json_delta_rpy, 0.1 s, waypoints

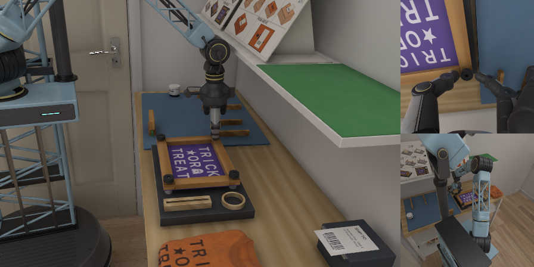R 331 668 92, 1 7 -100, -93 36 2, 35, tips 0 -30 176, 30 124 157, 0 28 177, -30 125 157. Base. Camera 1329 225 621, -83 32 -45, 34 94 4

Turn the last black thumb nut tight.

{"arm": {"position": {"x": 0.0, "y": 0.5, "z": -0.1}, "rotation": {"roll": -0.9, "pitch": -1.6, "yaw": 24.0}, "thumb": {"thumb_x": 0.0, "thumb_y": 0.4, "thumb_z": -0.1}, "index": {"index_x": 0.0, "index_y": 0.1, "index_z": -0.1}, "middle": {"middle_x": 0.0, "middle_y": 0.1, "middle_z": -0.1}, "ring": {"ring_x": 0.0, "ring_y": 0.3, "ring_z": -0.2}}, "base": {"forward": 0.3, "left": 0.0, "turn_left": -0.1}}
